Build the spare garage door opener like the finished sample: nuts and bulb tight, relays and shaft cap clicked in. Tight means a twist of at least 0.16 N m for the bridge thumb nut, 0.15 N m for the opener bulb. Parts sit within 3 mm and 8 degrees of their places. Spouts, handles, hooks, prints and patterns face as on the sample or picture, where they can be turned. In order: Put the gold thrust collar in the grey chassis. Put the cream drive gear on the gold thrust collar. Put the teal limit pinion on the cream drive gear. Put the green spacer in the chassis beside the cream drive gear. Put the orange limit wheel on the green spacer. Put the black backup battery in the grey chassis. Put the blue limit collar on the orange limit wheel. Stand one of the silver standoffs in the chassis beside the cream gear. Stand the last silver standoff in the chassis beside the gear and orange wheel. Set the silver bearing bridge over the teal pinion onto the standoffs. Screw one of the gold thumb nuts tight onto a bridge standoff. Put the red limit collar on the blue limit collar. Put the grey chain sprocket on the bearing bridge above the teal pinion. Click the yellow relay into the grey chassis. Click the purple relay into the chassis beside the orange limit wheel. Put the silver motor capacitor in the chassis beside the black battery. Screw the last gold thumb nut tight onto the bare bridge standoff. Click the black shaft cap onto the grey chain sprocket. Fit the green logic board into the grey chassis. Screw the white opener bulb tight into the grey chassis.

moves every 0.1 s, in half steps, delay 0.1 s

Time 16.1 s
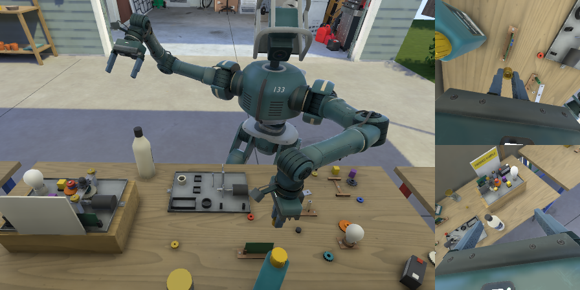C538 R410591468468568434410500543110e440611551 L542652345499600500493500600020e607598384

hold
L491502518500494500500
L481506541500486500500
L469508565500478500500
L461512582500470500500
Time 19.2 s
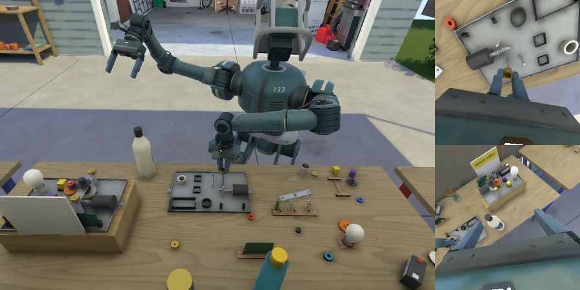C538 R410591467468568434410500543110e440611551 L507669415500600500419500559020e576594393

L501518498
L500538497
L498556499
L497564498
L498566496
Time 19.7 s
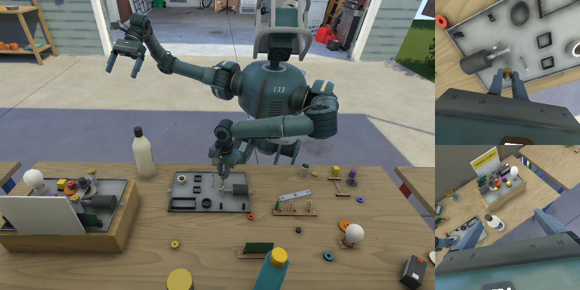C538 R410591467468568434410500543110e440611551 L507678415500600500419500559020e575597392

L498558496e487526500
L498544496e492516501
L498526496499498502510
L498512496499498502509
hold
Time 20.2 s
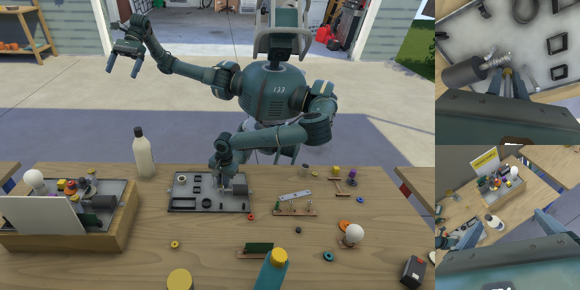C538 R410591467468568434410500543110e440611551 L507689415500600500419500559028e572603392

hold
hold
hold
L502480501
L502456501
L500430500
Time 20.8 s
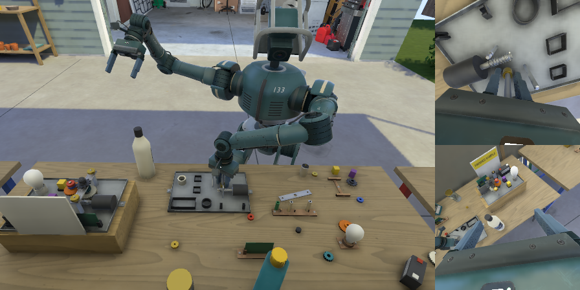C538 R410591467468568434410500543110e440611551 L507687415500600500419500558029e573603392

L500412500
L512402494
L528408487500502500510
L558442474
L582482463501504498500
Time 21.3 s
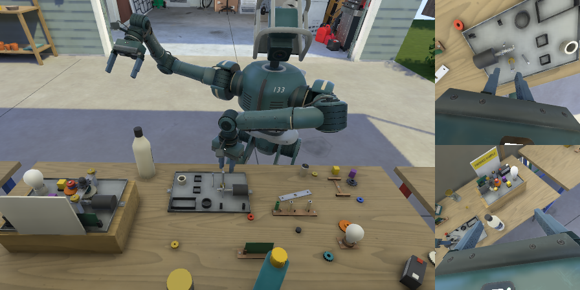C538 R410591467468568434410500543110e440611551 L510666413499600499419500559033e580592392

L596504456501504498500
L598510453500504500500e602500481
L597510454500504500500
L597510454500504500500
L599510455501504498500
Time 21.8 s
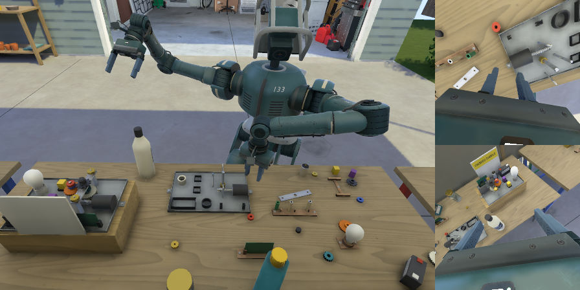C538 R410591467468568434410500543110e440610551 L536665401499600500421500562039e606591387

L597510454501504498500
L596510456500504500500
L596510456500506500500e603520525
L596510456
L594510454498504499500
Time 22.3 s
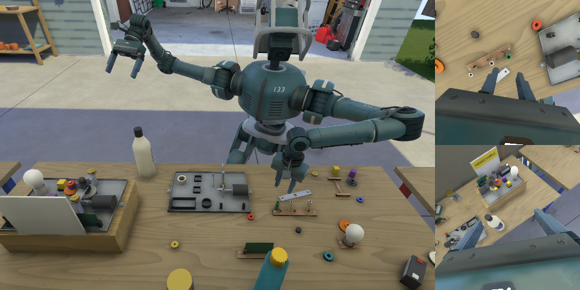C538 R410591467468568434410500543110e440611551 L563668389499600500424499565039e634597389

L596510456500504500500
L596510456500504500500
L594510454498504499500
L595510453498504499500
L595510453500504500500
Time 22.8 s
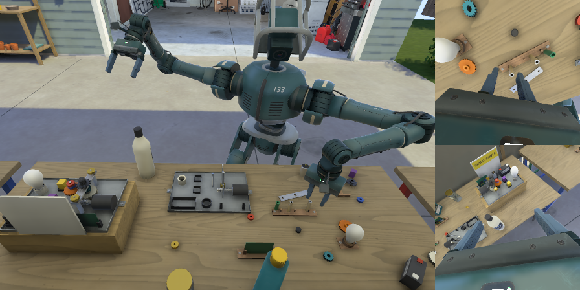C538 R410591467468568434410500543110e440611551 L588670377499600500426500568039e658607401

L595510453500504500500
L594510454500506500500
L594510454
L597510454498504499500
L597510454498504499500
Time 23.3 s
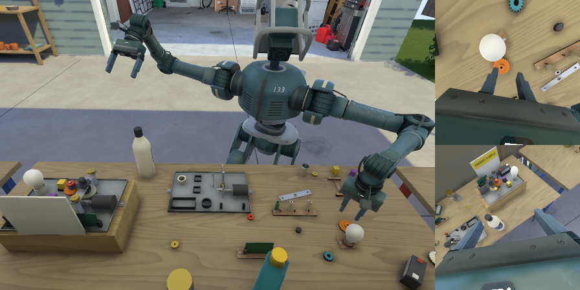C538 R410591467468568434410500543110e440611551 L614673365499600500429499570039e671616413

L595510453498506499500
L595508453
L595510453500504500500
L597510451500504500500
L597510451498506499500
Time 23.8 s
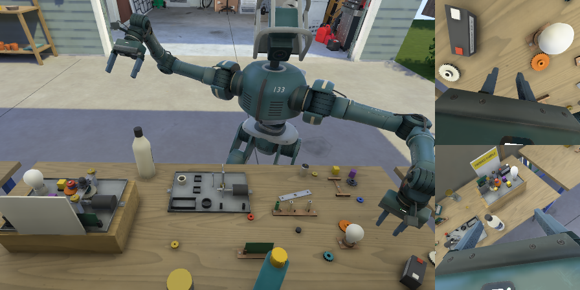C538 R410591467468568434410500543110e440611551 L641675353499600500432499573039e675620420

L595510453
L595510453498504499500
L595510453500504500500
L593510453498504499500
L583508456498504499500
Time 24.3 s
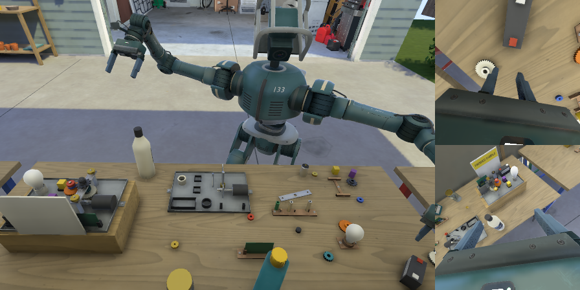C538 R410591467468568434410500543110e440611551 L667678341499600501435499576039e673618416

L564506467498504499500
Re501500498 L544504476e475486470
L521502486
L506498492
hold
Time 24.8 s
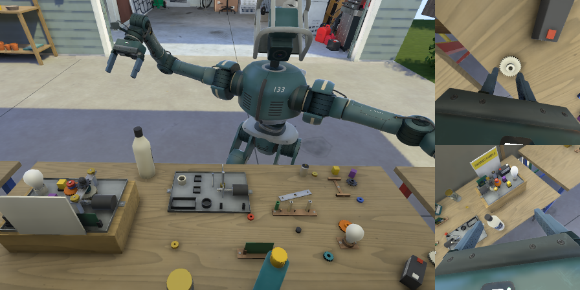C538 R410591467468568434410500543110e440611551 L679679334500600500437500577039e666615408

hold
L497518508
L496534512
L496544512
L498542509
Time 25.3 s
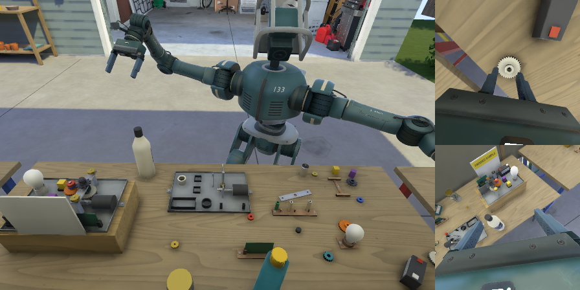C538 R410591467468568434410500543110e440611551 L679684336500600500437500577039e667616409

L499538504
L499528502
L498516499
L500508500500500500479
hold
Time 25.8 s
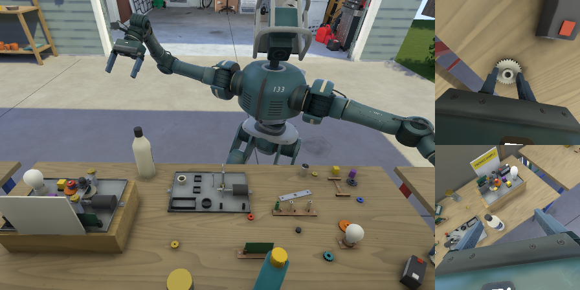C538 R410591468468568434410500543110e440611551 L679690337501600500437501577039e667617409

hold
hold
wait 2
L502510501502500501495
hold
hold
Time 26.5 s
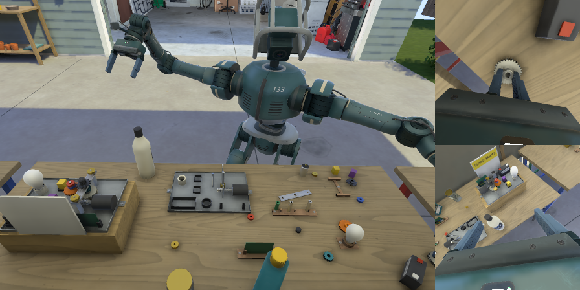C538 R410592468468568434410500543110e440611551 L679690337501600499437501577021e667617409

hold
L502488501
L502464501
L499428502
L491408505498500499500
L466416517
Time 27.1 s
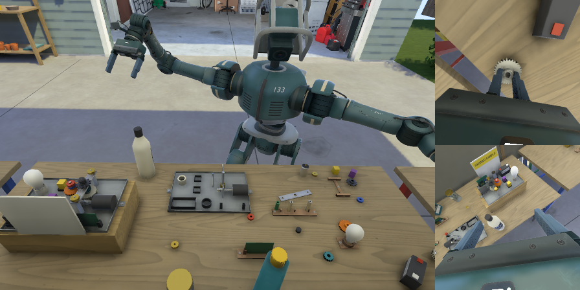C538 R410591467468568434410500543110e440611551 L679683337500600500437500577021e669617411

L438438530501498498500
L416464539501494498500
L404484544502494501500
L401494549502494501500
L401496549502494501500
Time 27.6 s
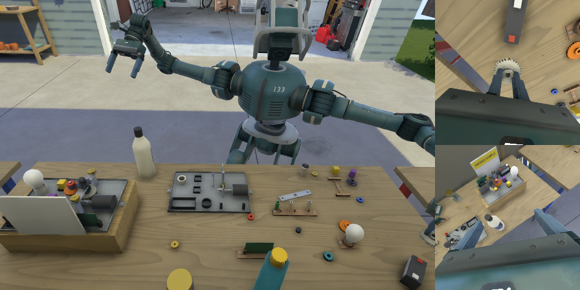C538 R410591467468568434410500543110e440611551 L662668344501600499434501575021e674619419

L399496548502494501500
L399496548502494501500
L398496549503494500500
L398496549502494501500
L399496548502494501500
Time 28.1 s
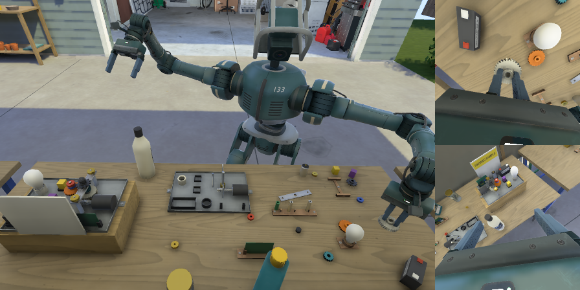C538 R410591467468568434410500543110e440611551 L635667357501600499430501571021e675619420

L402496547502494501500
L400496546502494501500
L400496546502494501500
Re501500498 L402496547502494501500e463472456
L402494547502494501500e456464453
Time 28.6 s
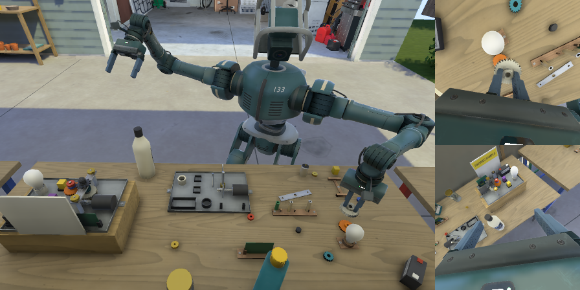C538 R410591467468568434410500543110e440611551 L608666369500600500426501567021e670616412

L401494545500494500500
L400496546500494500500
L403496546502494501500
L403494546502494501500
L400494546500494500500e413460452
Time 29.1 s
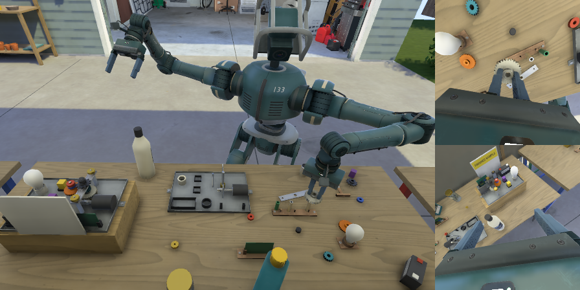C538 R410591467468568434410500543110e440611551 L582665381500600500423500564021e655606398

L400494546500494500500
L401494545500494500500
L401494545502494501500
L401496545502494501500
L401496545499494502500
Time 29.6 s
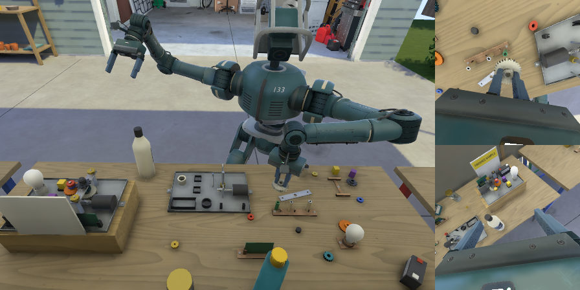C538 R410591467468568434410500543110e440611551 L555663393501600500419500559021e629598387

L401496545499494502500e392478494
L401494545500494500500
L401494545500494500500
L401494545499494502500
L405494543500494503500
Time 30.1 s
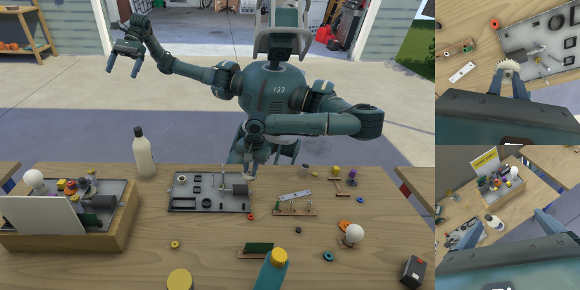C538 R410591467468568434410500543110e440611551 L528662406501600500416501555021e599593386

L412496540
L430496531500496500500
L453496521
L477498510
L493500502
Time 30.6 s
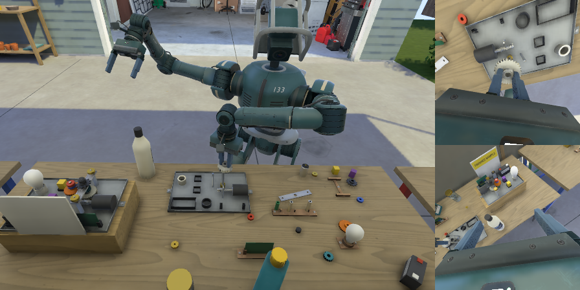C538 R410591467468568434410500543110e440611551 L508661415501600500414500551021e578593392

hold
hold
L501516498
L503530500
L503532500
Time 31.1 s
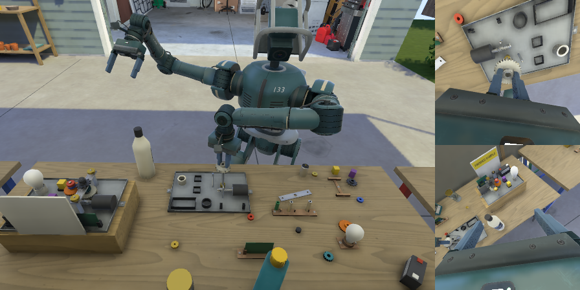C538 R410591467468568434410500543110e440611551 L507663415500600500414500551021e578594392

L500524500
L498516499
L500514500
L500508500
hold
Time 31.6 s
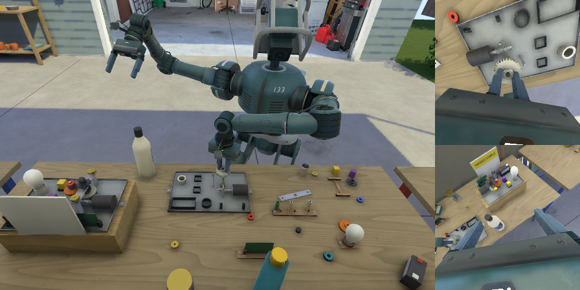C538 R410591467468568434410500543110e440611551 L507668415500600500414500551021e577597391

hold
hold
L500522500
L498544499
L498560499
L498564499e491526498
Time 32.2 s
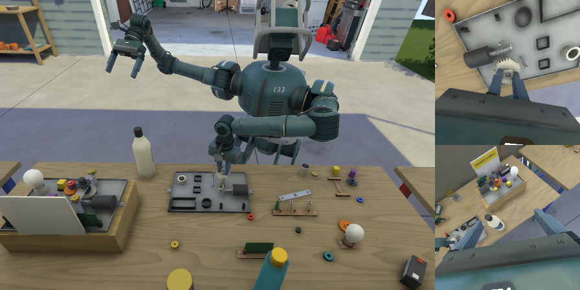C538 R410591467468568434410500543110e440611551 L507673415500600500414500551021e576599391

L498552499
L498532499500500500510
L498514499500500500509
hold
hold
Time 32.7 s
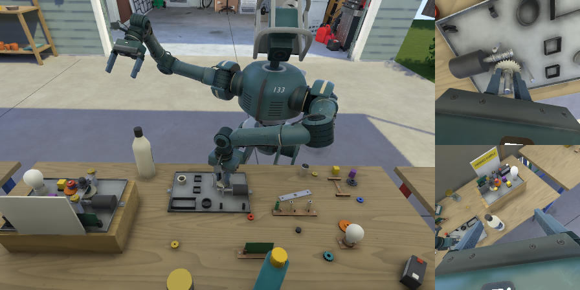C538 R410591467468568434410500543110e440611551 L507684415500600500414500551027e574604391

hold
hold
L500480500
L500458500
L501432498
L507418495500500500512
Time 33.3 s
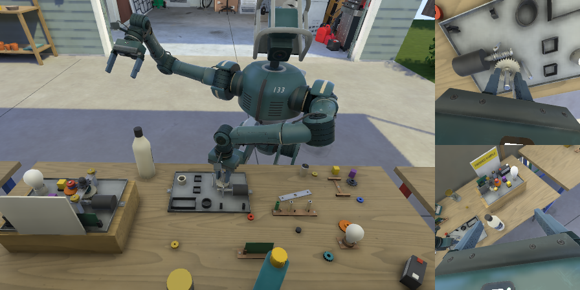C538 R410591467468568434410500543110e440611551 L507680415500600500414500551030e575602391

L530430475
L554458454
L569486438
L574506431
L576516430500500500500
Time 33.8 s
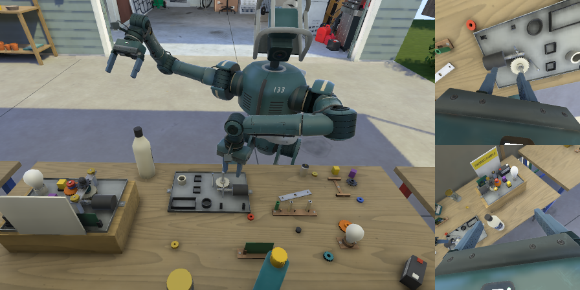C538 R410591467468568434410500543110e440611551 L515666408500600500414500551042e588596388

L576518430e585508485
L576518430500500500500e583508491
L576516430e582512496
L574516431500500500500e580516499
L574516431e572516503
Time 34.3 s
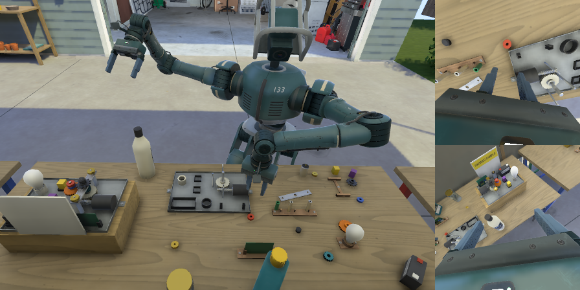C538 R410591467468568434410500543110e440611551 L537670388500600500414500551042e611599384

L576516430500500500500e571516507
L576516430
L574514428
L574516431500500500500
L574516431
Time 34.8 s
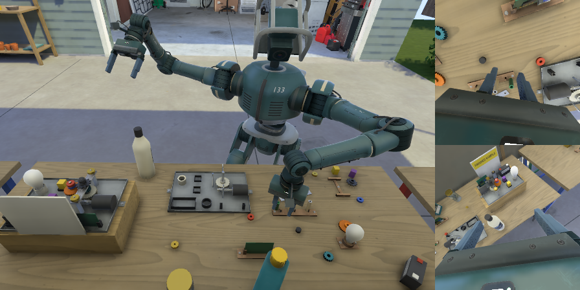C538 R410591467468568434410500543110e440611551 L557675369500600500414500551042e629604386

L576516430
L574516428e536510513
L573516430e531510512
L570514433e525512510
L565514439e515508507
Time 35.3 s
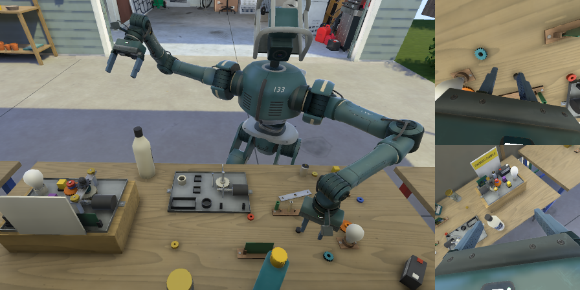C538 R410591467468568434410500543110e440611551 L578679350500600500414500551042e640608389

L551512451499500502500
L534506466
L515502484
L504500495
L500500500
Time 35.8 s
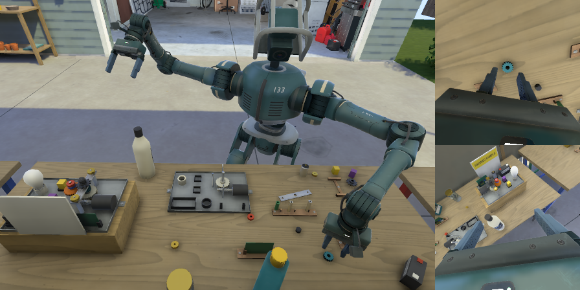C538 R410591467468568434410500543110e440611551 L590681339499600500414499551042e643610391

hold
L500504500
L500518503
L499536507
L499544507
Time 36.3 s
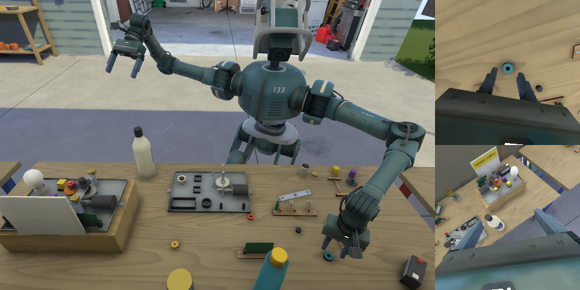C538 R410591467468568434410500543110e440611551 L590684340499600500414500552042e643610391

L500544503
L500538500
L500530500
L500516500
L500506500
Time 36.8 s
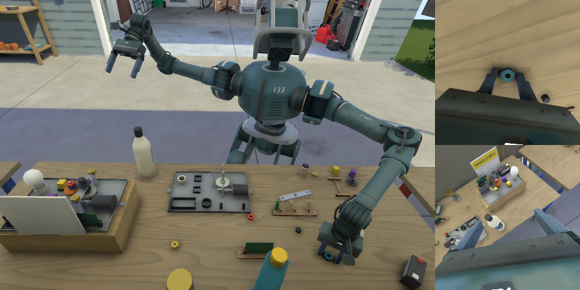C538 R410591467468568434410500543110e440611551 L590693341500600500414500552042e642614390

L500506500500500500479
hold
L496506502502500501500
hold
hold
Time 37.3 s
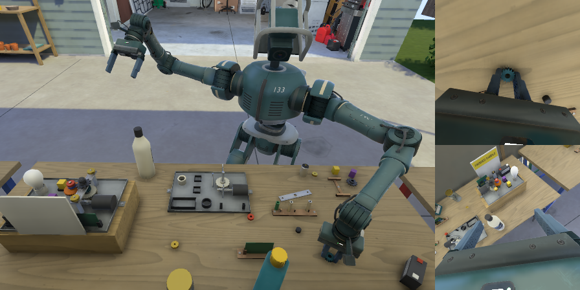C538 R410591467468568434410500543110e440611551 L590693340501600499414501551025e642614390

hold
L498506503502500501495
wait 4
L496486505
L490468510
L470456525500502500500
L449458546498504499500
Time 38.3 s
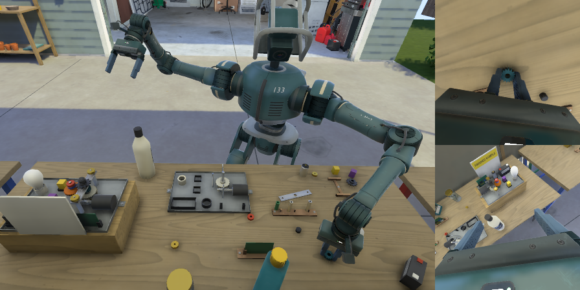C538 R410591467468568434410500543110e440611551 L590692341500600500414500551025e642613390

L435464561498504499500e484474495
L427474567500504500500
L426478569502504501500
L426480569503504500500
L424480570501506498500
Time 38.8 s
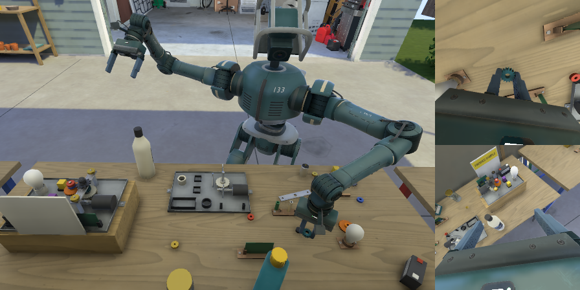C538 R410591467468568434410500543110e440611551 L572682356500600499416501554025e638608388

L422480571500506500500
L423480569
L426478569502504501500e440480489
L426478569502506501500e433478491
L424478568500506500500e429480493
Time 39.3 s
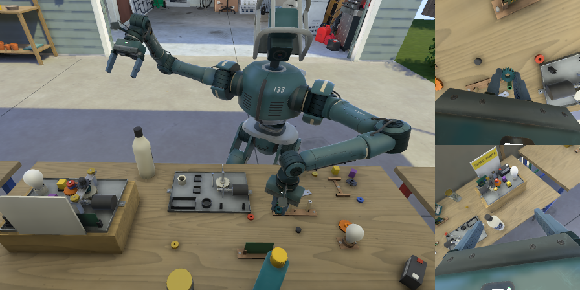C538 R410591467468568434410500543110e440611551 L552676375500600500418500558025e624604385

L424480568500504500500e424482496
L424480568500504500500
L424480568500504500500
L424480568500504500500
L423480569500506500500
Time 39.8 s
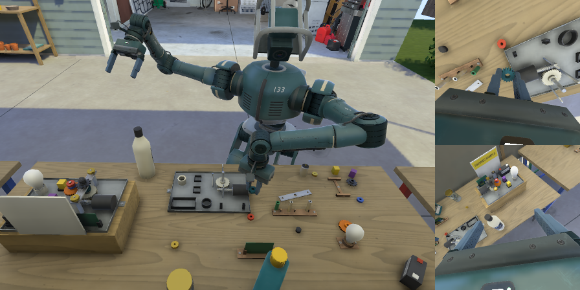C538 R410591467468568434410500543110e440611551 L531671393500600500421500561025e604599384

L426480569
L428480566502504501500
L433482559502504501500
L449486546500504500500
L465492531
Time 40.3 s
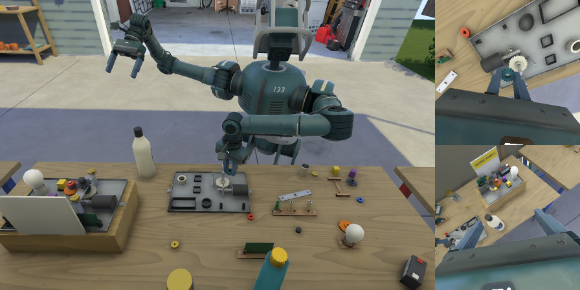C538 R410591467468568434410500543110e440611551 L511665410500600500423500564025e582596389

L482494516
hold
hold
hold
L501516498
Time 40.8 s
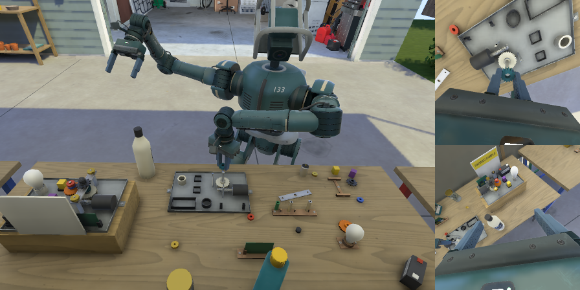C538 R410591467468568434410500543110e440611551 L506664415500600500424500565025e577596392

L503530500
L503532500e498508499
L500524500
L500516500
L500514500
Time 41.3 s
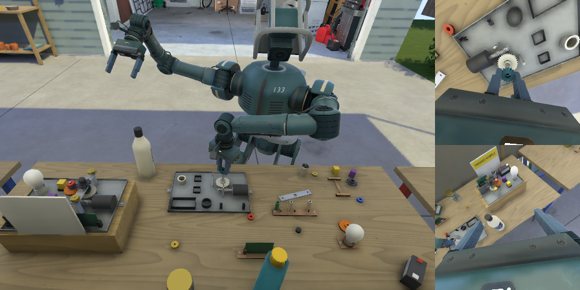C538 R410591467468568434410500543110e440611551 L507670415500600500424500565025e577598391

hold
hold
hold
hold
L498514499
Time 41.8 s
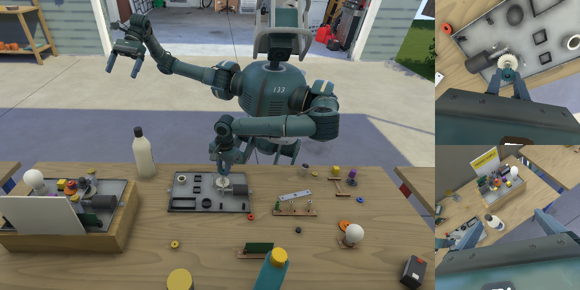C538 R410591467468568434410500543110e440611551 L507671415500600500424500565025e576598391

L498530499
L497544498
L497546498
L498536499
L498522499499500502510
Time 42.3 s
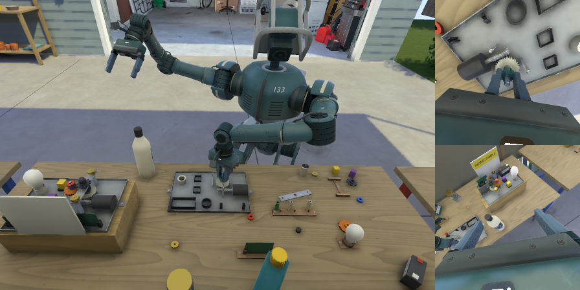C538 R410591467468568434410500543110e440611551 L507680415500600500424500565025e575603391

L498510499500500500509
hold
hold
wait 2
L500482500
L501460498
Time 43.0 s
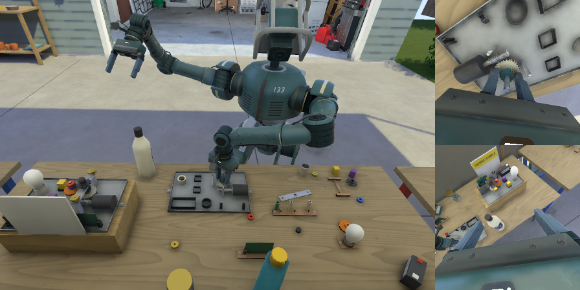C538 R410591467468568434410500543110e440611551 L507682415500600500424500565034e574604391

L504432498
L513420493500504500496
L540438478500512500500
L568468462500520500500
L585496453500524500500
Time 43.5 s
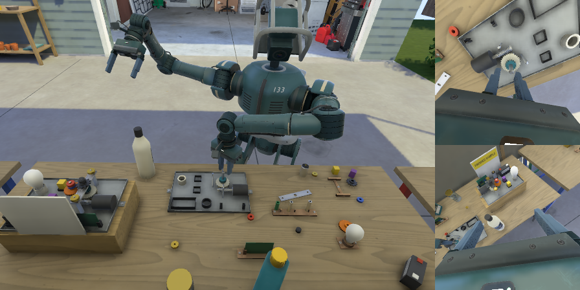C538 R410591468468568434410500543110e440611551 L510667413500600500427500568030e581597390

L591508449500526500500
L589514451501528498500e598506483
L588516450501528498500
L588516450500526500500
L589516451500526500500
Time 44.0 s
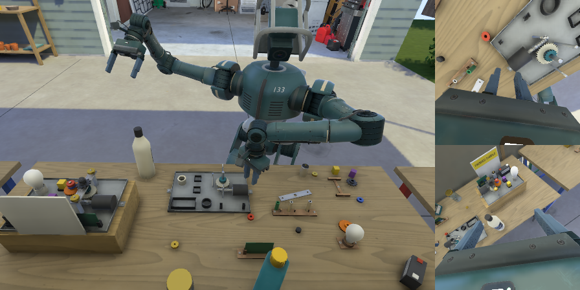C538 R410591467468568434410500543110e440611551 L534668399500600500445500584030e606598384

L585514453500526500500
L577512456500524500500
L560510466500518500500
L541508476500512500500e540504511
L519504489
